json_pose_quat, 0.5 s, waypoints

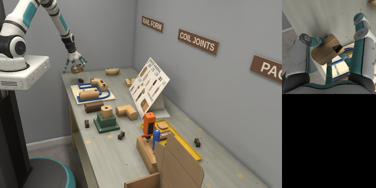R 240 560 907, 16 25 -96, 67 -74 -8, 56, tips 0 -37 146, 94 -31 143, 20 29 146, -20 29 146, -99 -32 140. Base. Camera 639 -1047 1520, 6 89 -45, 100 -3 7
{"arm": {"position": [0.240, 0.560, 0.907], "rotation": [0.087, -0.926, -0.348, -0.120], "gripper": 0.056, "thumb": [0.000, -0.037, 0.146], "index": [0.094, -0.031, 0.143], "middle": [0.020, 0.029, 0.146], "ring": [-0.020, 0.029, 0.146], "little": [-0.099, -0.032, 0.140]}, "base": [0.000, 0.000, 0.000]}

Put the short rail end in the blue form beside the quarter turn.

{"arm": {"position": [0.306, 0.461, 0.900], "rotation": [0.029, -0.972, -0.206, -0.110], "gripper": 0.041, "thumb": [0.000, -0.020, 0.140], "index": [0.090, -0.029, 0.145], "middle": [0.016, 0.015, 0.141], "ring": [-0.015, 0.016, 0.141], "little": [-0.096, -0.031, 0.142]}}
